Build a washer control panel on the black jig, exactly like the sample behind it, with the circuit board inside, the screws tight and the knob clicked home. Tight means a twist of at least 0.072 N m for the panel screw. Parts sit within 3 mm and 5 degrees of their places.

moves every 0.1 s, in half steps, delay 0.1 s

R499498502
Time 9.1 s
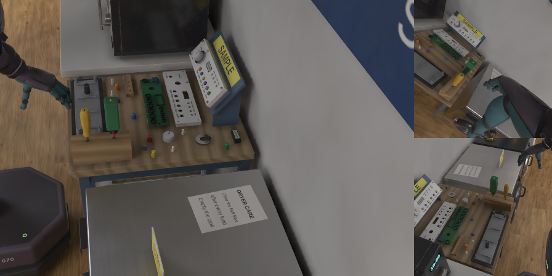C542 R395732540500600500596500526096t515488623i521606624m504606625r487607622l472604602e331630590

hold
Ri501500500r500489501l500498501
Ri502500500m501500500r500458494l502476507
Rm502500500r502436467l506446496
Rm502500500r503448447l507438468
Ri501500500r502475456l504461454
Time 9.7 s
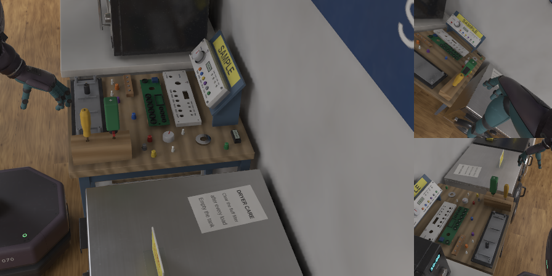C542 R395732540500600500596500526096t515488623i523605624m505606625r488564615l474579609e331630590

Rl502488462
hold
Rt500501500i500499500m500499500r500501495l501500494
R504496512t500505501i500492501m500495500
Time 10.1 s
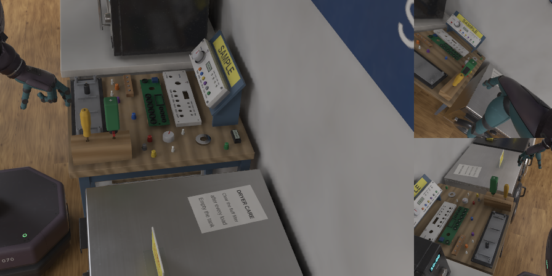C542 R395732540500600500596500526096t515488623i524605624m506606625r490539571l479539562e331630590

R512490526i500492501l500500499
R529494551t500508501i500494501m500495500
R546506578498502499500i500498500m500495500
R561524599m500495500
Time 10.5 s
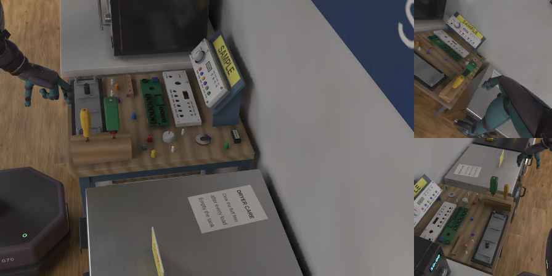C542 R397731544500600500596500526091t515493624i524597625m506601625r490540567l479539560e331628592

R566536609498502499500t500506501i500496500m500497500r500500499l500500499
R569544613t500501500i500499500l501500500
R569546613498502499500t500499500i500501500m500499500
R567548612i500502500
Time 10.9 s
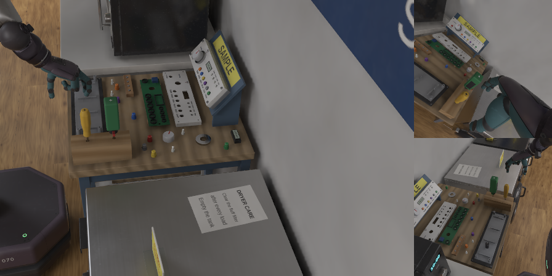C542 R408737561500600500597500525081t515500625i523594626m506597625r490540566l479539559e336626596

R567552612498502499500
R567554612
R565556611498502499500
R566556609
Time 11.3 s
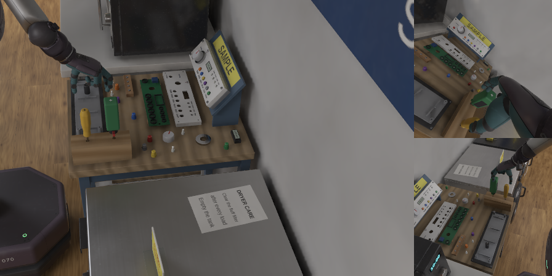C542 R421746580500600499597500524084t515497625i524596625m506596625r490540566l479539559e343628598

R565556608498502499500
R565558608
R565560608499502497500
R566562607
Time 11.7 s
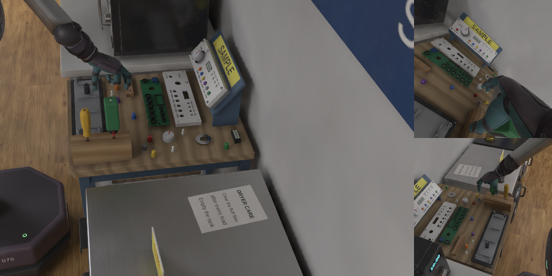C542 R432756599500600498597500523084t515497625i524596625m506596625r490540566l479539559e353635597

R564564606499502497500
R562566604498502499500
R562568604497502498500e572584502
R561570603e573592508
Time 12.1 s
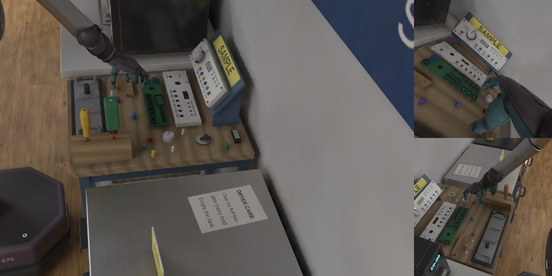C542 R444768617501600498597500522084t515497625i524596625m506596625r490540566l479539559e365646596

R560572601498502499500e571596514
R559576595499502497500e570598524
R556582591e568602535
R545580575499502497500e555596532
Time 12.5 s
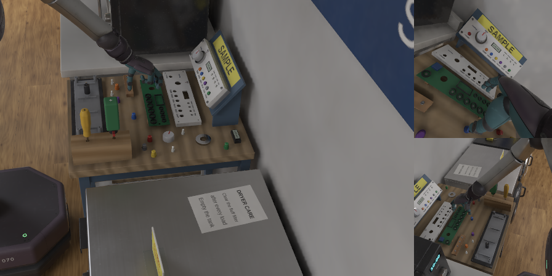C542 R455781634501600497598500521084t515497625i524596625m506596625r490540566l479539559e378662599

R530570554e540584523
R515550528498502499500
R504526512
hold
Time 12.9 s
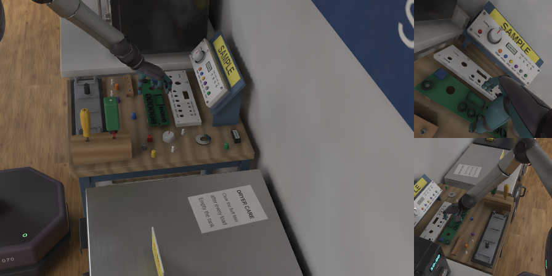C542 R462793645501600496598500520084t515497625i524596625m506596625r490540566l479539559e386676604

R499500502
hold
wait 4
R496496500
hold
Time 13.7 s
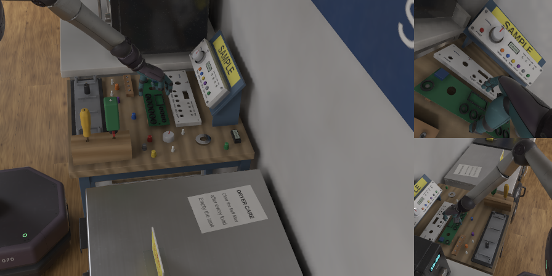C542 R462795645502600496598499520084t515497625i524596625m506596625r490540566l479539559e386677604

hold
hold
R497500501
R497510501
R497522501
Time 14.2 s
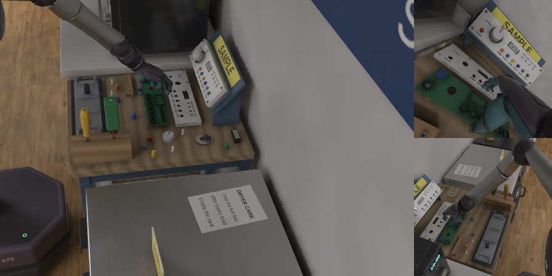C542 R462794645502600496598499520084t515497625i524596625m506596625r490540566l479539559e386677604

R498530499
R497532501
R497534501
R497530501501500498500
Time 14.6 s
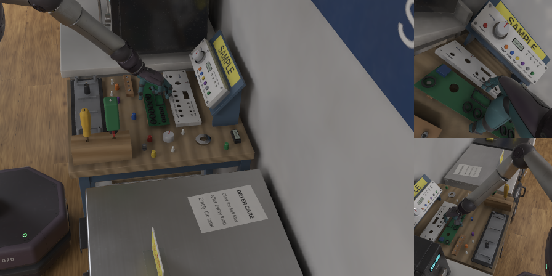C542 R462800645502600496598499520084t515497625i524596625m506596625r490540566l479539559e387682604

R497522501
hold
hold
Rt500504500i500495500m500495500
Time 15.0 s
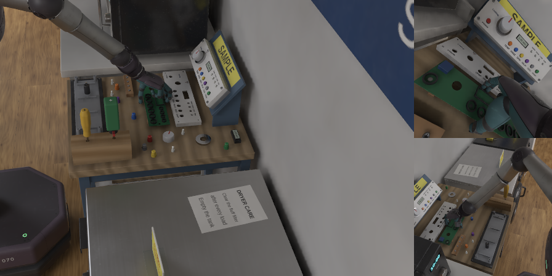C542 R462803646502600496598499520084t515497625i524596625m506596625r490540566l479539559e387686603

hold
Rt500504500m500495500
Rt500504500i500496500m500495500
Rt500504500i500495500m500495500
Rt500499500m501500500
Rt500502500i501500500m500499500
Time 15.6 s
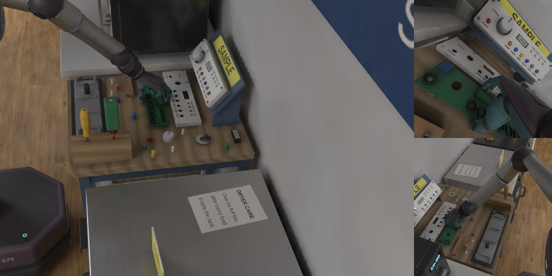C542 R462803646502600496598499520073t515502624i523590625m506590625r490540566l479539559e387686603

Rt500506500i500499500m500498499r500500498l500500498
Rm500498500r500500497
Rm500497500l500500497
Ri500497500m500496500r500500497
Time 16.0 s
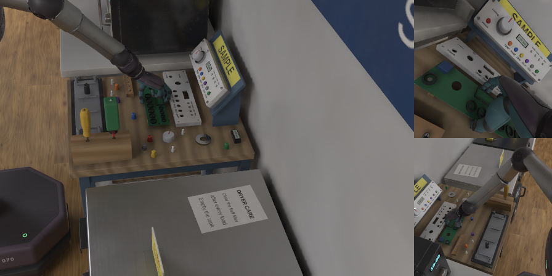C542 R462803646502600496598499520072t515503624i524590625m506590625r490540564l479539558e387686603

Rr500500497l500501498
Rl500501498
hold
Rt500506501m500497500r500501499
R498490499
R497474501e497478501
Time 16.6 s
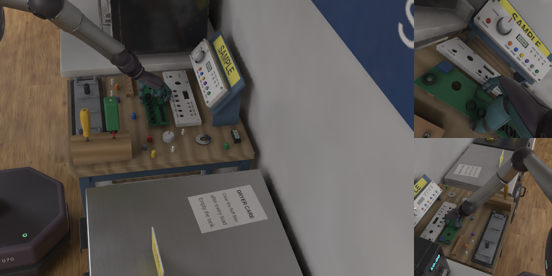C542 R462803646502600496598499520072t515502624i524589625m506589625r490540561l478540555e387686603

R483456497e487462487
R456444491e473454467
R425442484e455450444
R396448478e441458428
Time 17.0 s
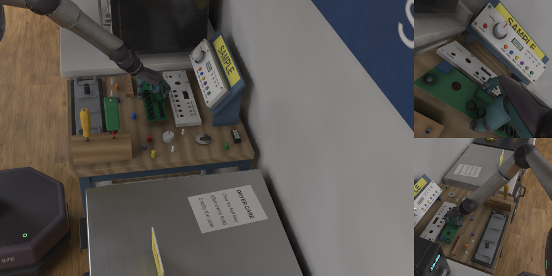C542 R460798645502600496598499520072t515502625i524589625m506589625r490541560l478540555e385681600

R379456475e428466418
R370464474e425478420
R368472474e419482422
R366478473e418488428
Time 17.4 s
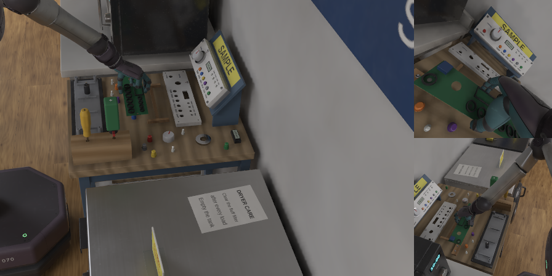C542 R441789641503600496598498520072t515502625i524589625m506589625r490541560l478540555e373675586

R364484472e415494433
R364488472e411500435
R374496476e414510442
R394506481e428518453
